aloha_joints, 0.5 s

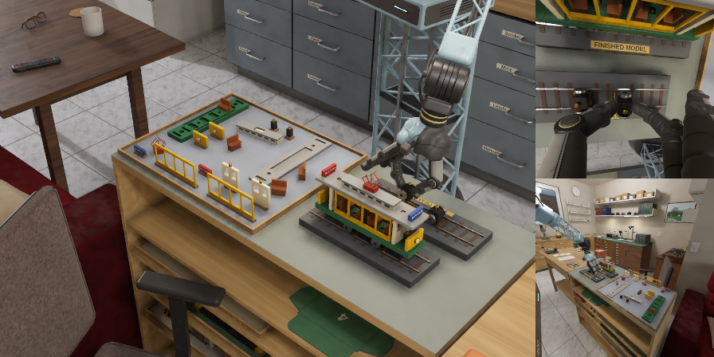R joints -77 64 -38 77 30 50 115, 560 626 944, 15 -12 -98, 20 -97 15, 20, tips 0 -23 175, 30 108 171, 0 21 178, -30 95 176. Torso joints 632. Camera 1609 1631 1957, -45 -69 -57, -83 56 -2
[-1.347, 1.113, -0.670, 1.351, 0.526, 0.875, 2.003, 0.13, 0.000, -0.023, 0.175, 0.030, 0.108, 0.171, 0.000, 0.021, 0.178, -0.030, 0.095, 0.176, 0.632]

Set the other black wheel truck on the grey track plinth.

[-1.342, 1.125, -0.661, 1.348, 0.533, 0.861, 2.003, 0.04, 0.000, -0.009, 0.171, 0.030, 0.108, 0.170, 0.000, -0.001, 0.169, -0.030, 0.096, 0.176, 0.632]
